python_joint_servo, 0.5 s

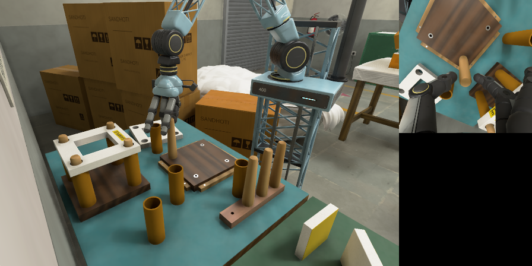R joints 46 30 27 115 -18 37 -28, 612 -229 1077, 5 2 -100, 94 35 6, 37, tips 0 -31 175, 30 124 157, 0 29 178, -30 125 157. Torso joints 628. Base. Camera 1185 343 1453, -70 -53 -47, -60 80 0
arm.servo_j([0.796, 0.525, 0.474, 2.001, -0.321, 0.647, -0.485])
arm.gripper.move(0.037)
arm.move_thumb(0.000, -0.031, 0.175)
arm.move_index(0.030, 0.124, 0.157)
arm.move_middle(0.000, 0.029, 0.178)
arm.move_ring(-0.030, 0.125, 0.157)
torso.move(0.628)
base.move(0.000, 0.000, 0.000)

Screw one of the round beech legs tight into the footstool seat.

arm.servo_j([0.993, 0.622, 0.736, 1.962, -0.510, 0.767, -1.274])
arm.move_ring(-0.030, 0.124, 0.158)
